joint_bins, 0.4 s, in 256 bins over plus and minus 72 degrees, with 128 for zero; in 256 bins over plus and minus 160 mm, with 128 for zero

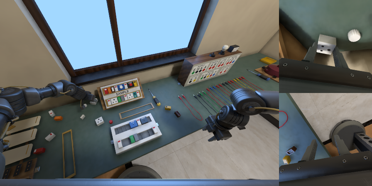R joints 95 63 -121 132 -68 -16 59, 341 -386 121, 0 0 -100, -99 -11 0, 50. L joints 73 43 -104 70 -39 -11 106, 653 390 30, 40 -6 -91, 16 99 0, 43. Torso joints 792. Base. Head 0 48. Camera 129 0 706, 67 0 -74, 0 -100 0

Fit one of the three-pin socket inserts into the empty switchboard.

128 128 128 129 128 128 128 115 135 135 125 147 123 123 133 90 127 128 128 128 128 128
